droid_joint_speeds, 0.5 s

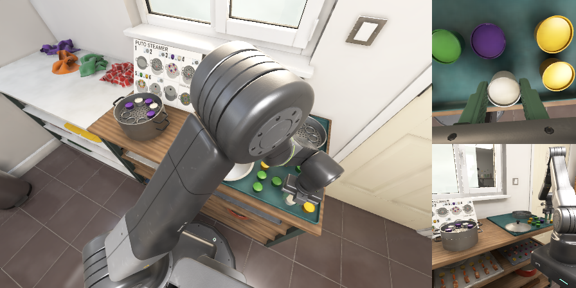R joints 130 48 83 0 50 -34, -330 -362 825, 0 0 -100, -100 9 0, 38. Torso joints 414. Base. Camera -147 -71 1446, 21 -55 -81, -93 -36 0

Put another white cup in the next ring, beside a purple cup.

[-0.21, -0.39, 0.14, 0.00, 0.25, 0.15, 0.70, 0.000, 0.000, 0.000, 0.000]
